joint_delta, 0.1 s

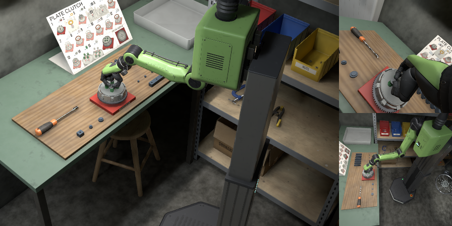R joints 11 1 88 -62 1, 555 -163 964, 0 0 -100, 100 -2 0, 0, tips 16 34 107, 19 54 108, 7 45 70, -10 41 62. Torso joints 928. Base. Camera -224 1238 2317, 24 -68 -69, -93 -37 4

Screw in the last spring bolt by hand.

R500500499501500501t502500499i499502500m500500499r500500499
